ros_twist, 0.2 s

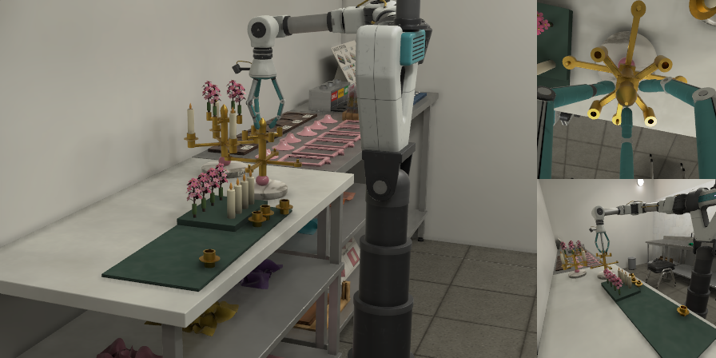R 534 -508 220, 0 0 -100, -28 -96 0, 36, tips 0 -24 199, 21 12 200, -21 13 200. Base. Camera -466 1800 728, 38 -89 -26, -92 -39 0

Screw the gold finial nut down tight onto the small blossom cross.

twist: {linear: {x: 0.004, y: -0.008, z: -0.002}, angular: {x: 0.01, y: -0.02, z: 2.06}}
gripper: {position: 0.036}
thumb: {thumb_x: 0.000, thumb_y: 0.000, thumb_z: 0.000}
index: {index_x: 0.000, index_y: 0.000, index_z: 0.000}
middle: {middle_x: 0.000, middle_y: 0.000, middle_z: 0.000}
cmd_vel: {linear: {x: 0.000, y: 0.000}, angular: {z: 0.00}}
